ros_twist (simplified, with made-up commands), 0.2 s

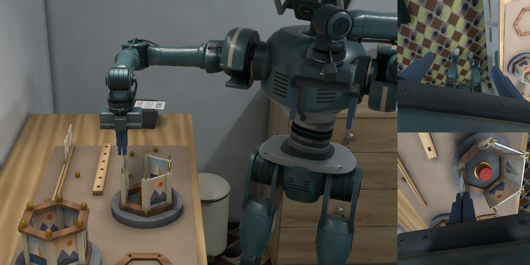R 381 -435 200, 0 0 -100, -42 91 0, 1. L 486 113 439, 0 0 -100, 0 -100 0, 110. Base. Camera 1663 298 934, -84 -33 -42, -38 93 2

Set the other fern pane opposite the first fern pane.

right_twist: {linear: {x: 0.002, y: 0.001, z: -0.159}, angular: {x: 0.00, y: 0.00, z: 0.00}}
right_gripper: {position: 0.000}
left_twist: {linear: {x: 0.000, y: 0.000, z: 0.000}, angular: {x: 0.00, y: 0.00, z: 0.00}}
left_gripper: {position: 0.110}
cmd_vel: {linear: {x: 0.000, y: 0.000}, angular: {z: 0.00}}
